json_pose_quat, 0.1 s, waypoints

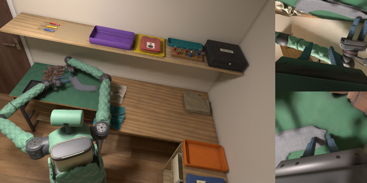R 969 -129 25, -10 -2 -100, 97 21 -10, 36. L 807 -71 136, 21 -97 -10, 98 21 0, 50. Base. Camera -683 -39 1547, 58 -36 -73, -38 -91 15
{"right": {"position": [0.969, -0.129, 0.025], "rotation": [0.031, -0.629, -0.776, 0.038], "gripper": 0.036}, "left": {"position": [0.807, -0.071, 0.136], "rotation": [0.521, 0.466, 0.577, -0.421], "gripper": 0.050}, "base": [0.000, 0.000, 0.000]}

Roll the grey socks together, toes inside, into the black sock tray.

{"right": {"position": [0.971, -0.130, 0.013], "rotation": [0.031, -0.630, -0.775, 0.037]}, "left": {"rotation": [0.521, 0.468, 0.577, -0.421]}}
